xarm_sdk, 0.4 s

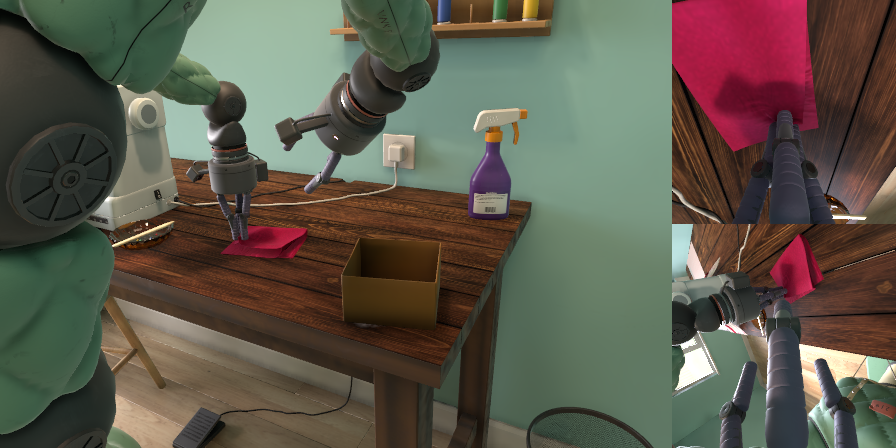R 532 -84 204, 26 72 -64, 28 -70 -66, 71. L 586 123 32, 0 0 -100, -88 -48 0, 4. Camera -68 -478 402, 79 47 -38, 49 -87 -5
right.set_servo_cartesian([532.4, -83.9, 204.3, -134.2, -22.4, 0.2])
right.set_gripper_position(592)
left.set_servo_cartesian([586.2, 122.7, 31.6, -180.0, 0.1, -61.1])
left.set_gripper_position(37)

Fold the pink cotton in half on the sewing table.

right.set_servo_cartesian([532.4, -83.9, 204.2, -134.3, -22.4, 0.3])
left.set_servo_cartesian([587.1, 122.1, 55.2, -180.0, 0.1, -61.1])
left.set_gripper_position(0)
